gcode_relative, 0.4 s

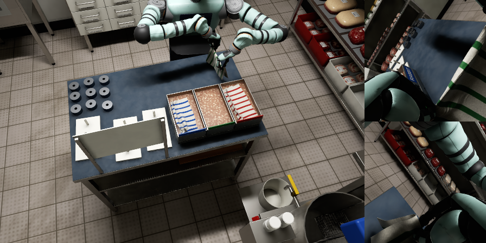R 335 87 980, 13 3 -99, -17 99 1, 0, tips 15 34 103, 18 45 104, 3 38 105. L 487 110 979, 15 2 -99, -17 98 0, 0, tips 13 -35 103, 16 -46 105, 4 -42 104. Base. Camera 1436 -189 2075, -50 4 -87, 8 100 0

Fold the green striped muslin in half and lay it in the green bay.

T1 G91 G1 X19.3 Y-2.7 Z36.6 A1.0 B-5.4 C-0.1 S0.0
T2 G91 G1 X19.9 Y-2.1 Z36.5 A1.0 B-5.9 C0.0 S0.0
